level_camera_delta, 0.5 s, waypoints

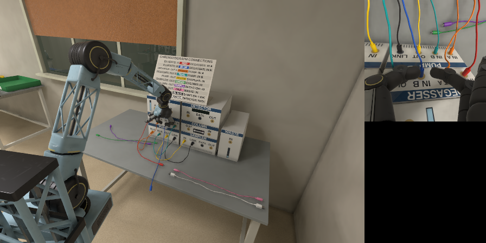R -109 595 1134, -3 93 36, -94 -15 32, 18, tips 0 -21 158, 30 118 163, 0 19 160, -30 125 157. Base. Camera 774, 2 45 89, 100 -4 0

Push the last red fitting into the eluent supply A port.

R509525516499500500501t500500500i500504497r500500500 B500500500
